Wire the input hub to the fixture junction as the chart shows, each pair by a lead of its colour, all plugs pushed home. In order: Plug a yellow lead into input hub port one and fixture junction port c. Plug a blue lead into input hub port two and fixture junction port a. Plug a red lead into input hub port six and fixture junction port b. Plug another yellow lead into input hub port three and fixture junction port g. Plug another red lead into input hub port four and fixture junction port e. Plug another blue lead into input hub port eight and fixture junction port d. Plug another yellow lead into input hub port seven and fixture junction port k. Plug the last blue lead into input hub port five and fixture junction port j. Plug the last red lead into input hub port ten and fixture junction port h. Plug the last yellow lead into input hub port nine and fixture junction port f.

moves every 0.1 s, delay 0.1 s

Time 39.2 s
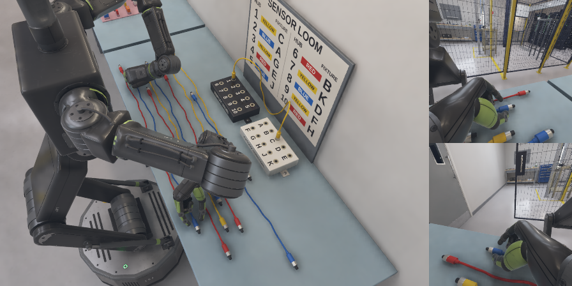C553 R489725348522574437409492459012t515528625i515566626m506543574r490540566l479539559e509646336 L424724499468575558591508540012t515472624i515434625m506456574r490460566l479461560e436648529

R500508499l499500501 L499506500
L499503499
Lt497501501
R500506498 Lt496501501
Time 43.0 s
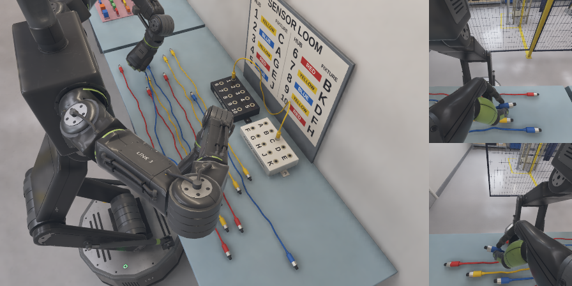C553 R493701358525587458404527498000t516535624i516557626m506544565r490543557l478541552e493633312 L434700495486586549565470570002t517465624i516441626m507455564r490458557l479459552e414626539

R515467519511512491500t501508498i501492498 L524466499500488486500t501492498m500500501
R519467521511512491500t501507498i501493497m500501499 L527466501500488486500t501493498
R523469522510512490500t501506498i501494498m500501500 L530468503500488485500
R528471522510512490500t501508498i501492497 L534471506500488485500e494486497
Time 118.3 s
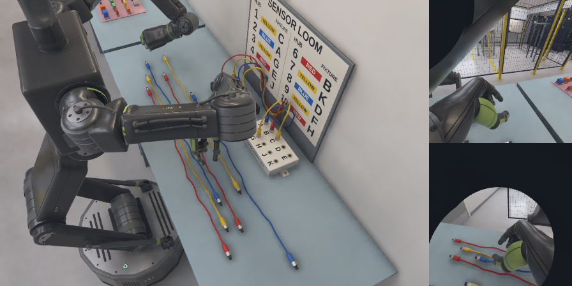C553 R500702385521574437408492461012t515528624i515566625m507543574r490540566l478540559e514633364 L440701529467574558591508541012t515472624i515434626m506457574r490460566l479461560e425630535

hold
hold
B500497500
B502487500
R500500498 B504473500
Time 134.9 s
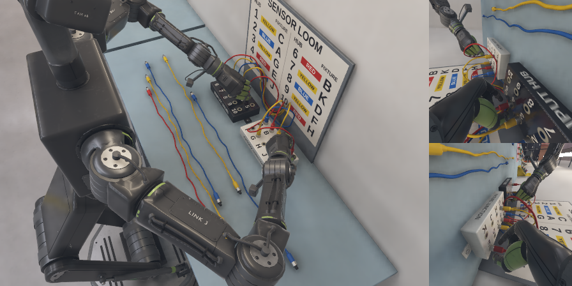C553 R562713399567565536456495590011t514528624i515567625m506543569r490541562l478540556e520655292 L532711466567565536457495590013t516473624i515433625m506457569r490459561l479460556e431653510

R484481492499500500500i500498500m500500502r500500502l500500502 L485480492m500500502r500500502l500500502
R483478492495497502500m500500502r500500502 L485479492502503504500m500500502l500500502e500473502
R485478492491494504500m500500502 L486481493503507509500m500500502
R489482493488491505500m500500502r500500502l501500501e502480501 L489484495503509513500m500500502r500500502e511455496
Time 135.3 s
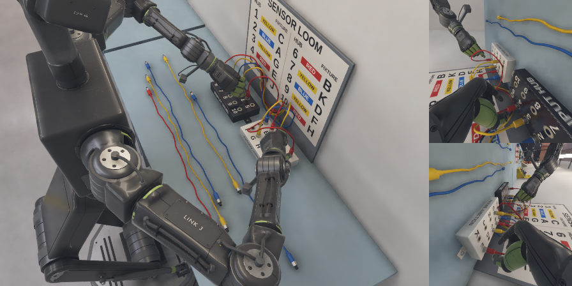C553 R555705396565568535454499589011t515528624i515566626m506542571r490541565l478539558e519647289 L526703462566567535460492591012t515472624i515434626m506457571r490459563l478460559e429643511

R491487493487489506500m500500502e505479506 L491488497504510515500m500500502e513458493
R493489492486488506500 L493489498504511515500m500500502
R495488491486489505500m500501502l500500501 L492490498504510515500m500499502r500501501
R494490489485489506500 L490490498504510515500
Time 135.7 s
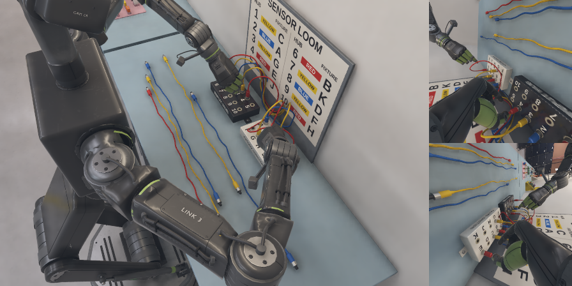C553 R552700392554579529440512579011t515528624i515566626m507542573r490541566l479539559e521640291 L522699461555578530478479595012t515472624i515434626m506457573r490459565l478460559e434628508

R495490486485489506500 L489491498504511515500
R496491482486489506500 L488492498504511515500
R497492477486490506500 L486493499504511515500
R498493473485490505500 L484493500504510515500
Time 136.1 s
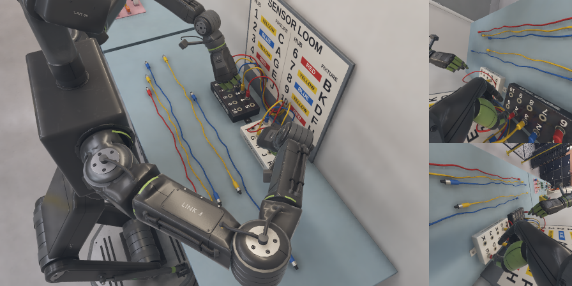C553 R549697385542589520426521564011t515528624i515566626m507543574r490541566l479539560e522637294 L517696460541587527499470596012t515472624i515434626m506456574r490460566l478460559e439625506

R499493471485489505500 L483493501504510515500
R500494468485489505500 L482494502504510515500
R500496465485490505500e501491504 L482496502504510515500
R500496464485490506500 L481496502504511514500
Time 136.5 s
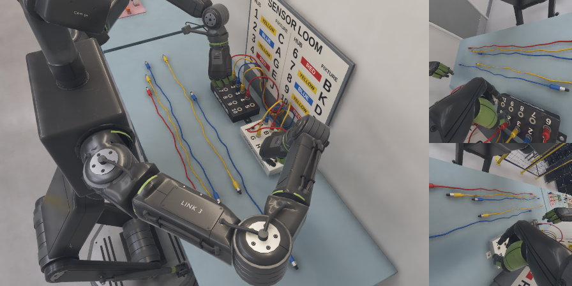C553 R549694371532594506415526545011t515528624i515566626m507543574r490541566l479539560e522634294 L509693461525593527521467592012t515472624i515434626m506456574r490460566l478460559e443624503

R500496462485489506500 L480496502504511514500e512494492
R500497462485489505500 L480497502504510515500
R501498462485490505500 L481498503504510515500
R501500465485490505500 L482500503504510515500
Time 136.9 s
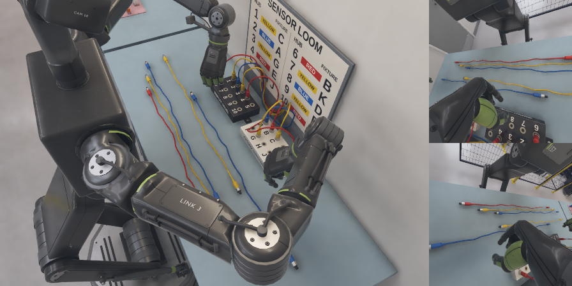C553 R549693354524597491406526523011t515528624i515566626m507543574r490541566l479539560e522632294 L500692462509595530543469585012t515472624i515434626m506456574r490460566l478460559e448622500

R502502467485490505500 L483501503505510515500
R502504469484489505500 L484503503505511515500
R501506472484489505500 L486505503504511514500
R501508478485489505500e507499513 L488508503504510514500
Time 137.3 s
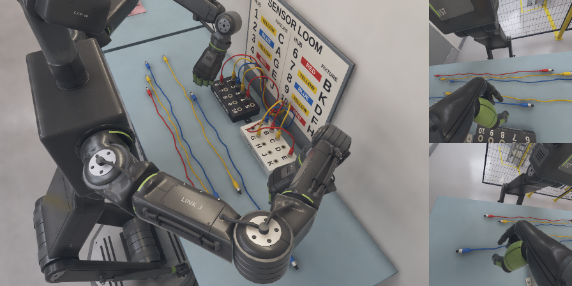C553 R550694339519594473402521502011t515528624i515566626m507543574r490541566l479539560e523633296 L493693463493593537562475574012t515472624i515434626m506456574r490460566l478460559e454623496

R502510482485489505500 L490511503504510515500
R502512485485489505500 L493514503504511515500e525511482
R502515489485490505500 L495516504504511514500e524511481
R502518493485489504500 L497518503504511514500
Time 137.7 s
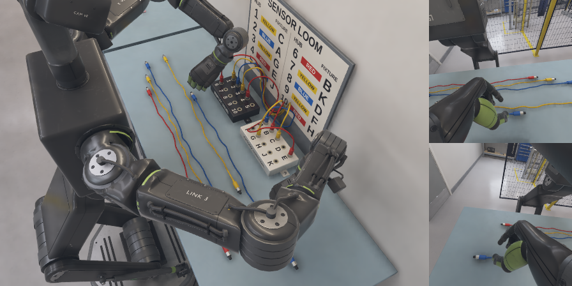C553 R551699331517588456402511482011t515528624i515566626m507543574r490541566l479539560e527634303 L489699465479587544578487562012t515472624i515434626m506456574r490460566l478460559e464627489

R502520495486489504500 L498520503504511514500
R503523497486489505500 L499524504504510514500
R503525498487490505500 L500526504504509513500
R503525499491493503500 L500526504503508509500
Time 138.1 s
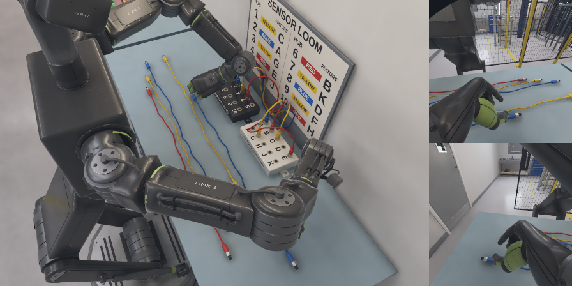C553 R553709328520579441406497465011t515528624i515566626m507543574r490541566l479539560e531641314 L489708467468578553587502548012t515472624i515434626m506456574r490460566l478460559e473638481

R503522498494496502500 L499523504502505505500
R501517499497498501500 L499517504501502502500e506513491
R500512499 L499512503501501501500
R500506500500499499500 L499506501
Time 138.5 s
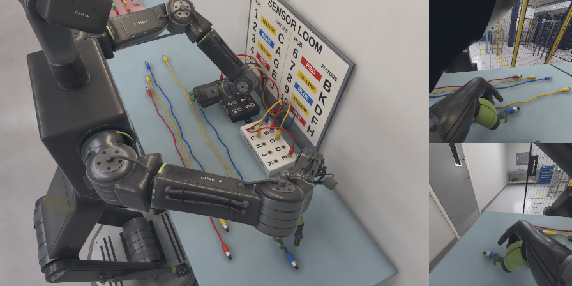C553 R554718327520574436408491461011t515528624i515566626m507543574r490541566l479539560e532646319 L489717469466574557590508543012t515472624i515434626m506456574r490460566l478460559e476645477

hold
hold
hold
hold
hold
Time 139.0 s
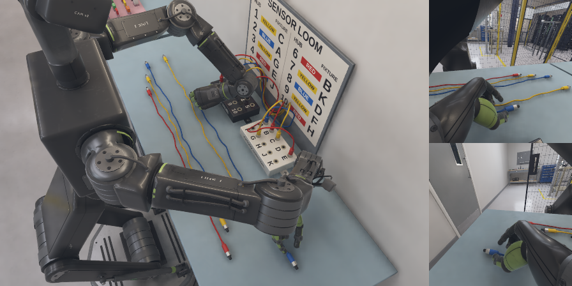C553 R554720327521574436409492460011t515528624i515566626m507543574r490541566l479539560e532646319 L489719469466574558590508543012t515472624i515434626m506456574r490460566l478460559e476645476

R498498501 L498499501
L498499502
hold
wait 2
R500501496 L496502505
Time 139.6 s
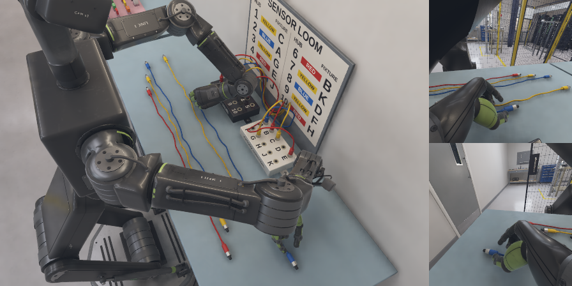C553 R554719327521574436409492460011t515528624i515566626m507543574r490541566l479539560e532646319 L489719469466574558590508543012t515472624i515434626m506456574r490460566l478460559e476645477

R500503492500499500500 L494504510
R500507492500498500500e500502500 L493508511
R500510494500498500500e501504504 L494511509
R500511497 L495512506
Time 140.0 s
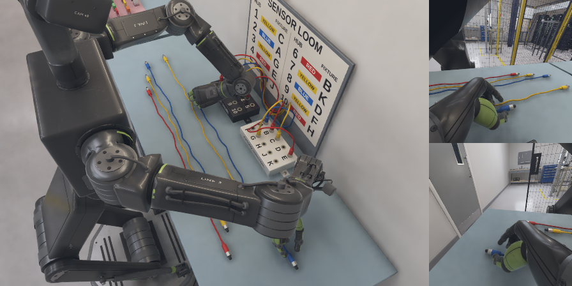C553 R555722324522574437409492458011t515528624i515566626m507543574r490541566l479539560e532647319 L487721473466574558590508543012t515472624i515434626m506456574r490460566l478460559e474647479

R499510499500499500500 L498511502
R498508500 L499509500
R499506500 L499506500
Lt497501501
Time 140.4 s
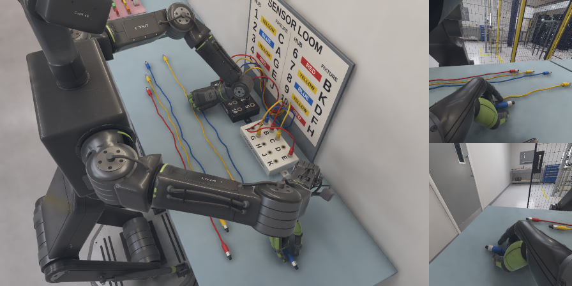C553 R555726324523574437410492457011t517529624i515566626m507543574r490541566l479539560e532650320 L487725474466574558590508543011t518471624i515434626m506456574r490460566l478460559e475650478

hold
Rt496498501 Lt495501501
Lt495502501
Rt495497501 Lt494503501
R498502499 Lt493503501
Rt496502501i501495500 L497503501t495497500i500506500
Rt497503500 Lt496496500
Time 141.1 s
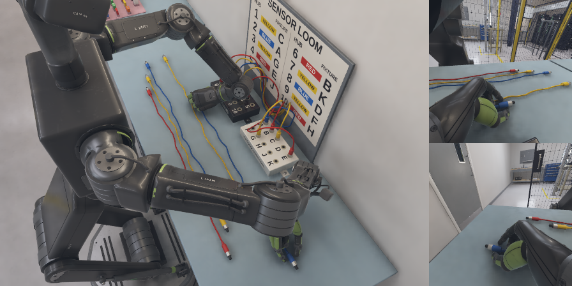C553 R555727324524574437410492457010t518529624i515566626m507543574r490541566l479539560e532650320 L487725474466574558590507543010t518470625i516434626m506456574r490460566l478460559e475650478

Rt497504500i500494500 Lt496495500i500506500
Rt497505500i500494500 Lt496495500i500506500
Ri500494500 Lt496495500i501506500
Rt496502500 Lt496497499i501504499
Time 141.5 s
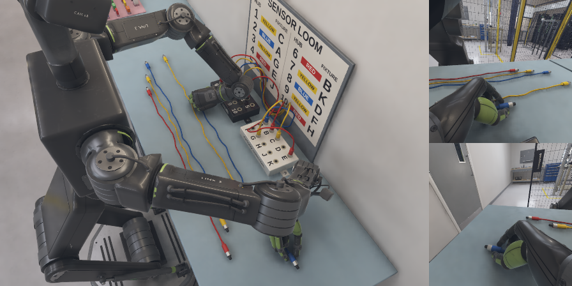C553 R555727324524574437410492457003t519533625i516559626m507543574r490541566l479539560e532650320 L487725474466574558590507543004t519467625i515440626m506456574r490460566l478460559e475650478

Rt496505498i501494498m500500499r500500499l500500499 Lt496491497i501508497m500500498r500500499l501500499
Rt497511496i502490496m500500497r500500497l500500497 Lt497486495i502513495m500500497r500500497l501500497
Rt498515494i503486494 Lt497485494i502514494
R498501499i502487495m500500497r500500497l501500497 Lt497484495i503515495m500500497r500500497
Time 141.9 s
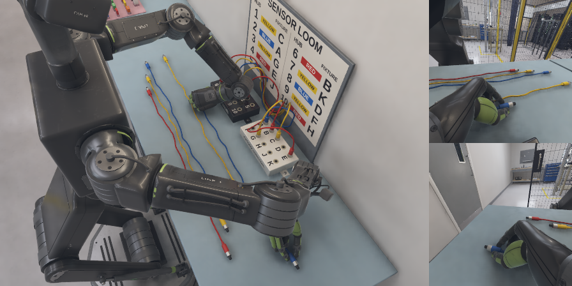C553 R555727324524574437410492457002t519533625i516557626m507543572r490541565l479539558e532650320 L487725474466574558590507543002t520466625i516442626m506456572r491460564l479460558e475650478

Rt497515495i502486495m500500497r500500497l501501498 Lm500500497r500500497l500500498
Rm500500497l501501498 Lm500500497l500500498
Rm500500497r500500497l500500498 Li502515494m500500497r500500497l500499498
R498500500m500500497r500500497l500500498 L498500500
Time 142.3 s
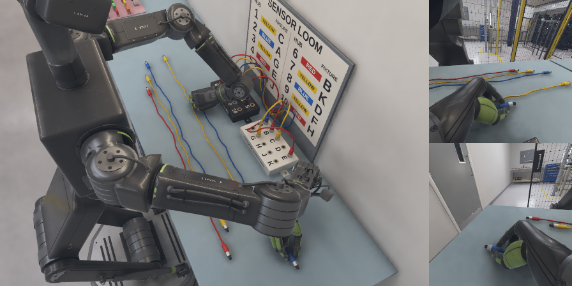C553 R555727324523574437410492457001t519534624i516557625m507543569r490541561l479540555e532650320 L487726474466574558590508543001t520465625i517442626m506456569r491460561l479460555e475650478

R498494501 L499495499m500500497r500499497l500499498
R497487503501501499500m500500497r500501497l500501498 L500488498500499498500
R497481504504505496500t499513497i502488496m500500497l500501498 L501481497500495494500t499487496i502513496m500500497l500499498e497483507
R497478504508508494500t500508498i501492497 L500479496500492490500t499491497i501508497m500500497r499499499l500499498
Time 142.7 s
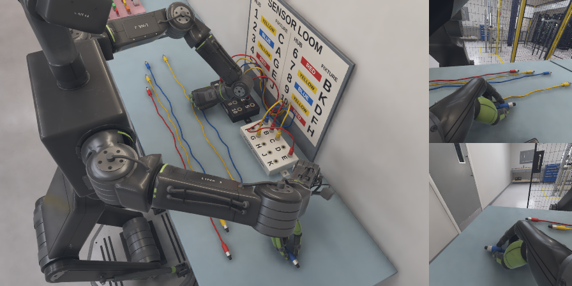C553 R555724325523575438409494458001t516534624i516557626m507544566r491541558l479541553e532647317 L487722473467575558590506544002t517466625i516442626m506456566r491459558l479459553e474646480

R496478504510510492500t501507498i501493498m500501498r499501499 L500479497500490487500t500492498i501507498m500499498
R496479505511512491500m500501500e494483481 L500480498500489486500r499498500l501500500
R496479508511512491500i501493498r499501500l500500501 L501479498500488486500m500500501l500501501
R497476510511512491500 L502477497500488486500r500499501
